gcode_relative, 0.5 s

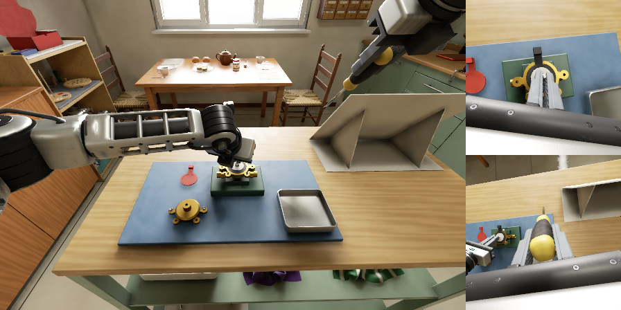R 481 -302 372, 58 1 -82, 2 -100 0, 29. L 524 -59 124, 51 -23 -83, -41 -91 0, 5. Base. Head -6 40. Camera 125 -8 478, 76 -8 -65, -10 -100 0

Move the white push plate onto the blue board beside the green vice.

T1 G91 G1 X0.0 Y0.0 Z0.0 A0.0 B0.0 C0.0 S18.9
T2 G91 G1 X-43.7 Y16.1 Z29.1 A0.0 B0.0 C0.0 S0.1
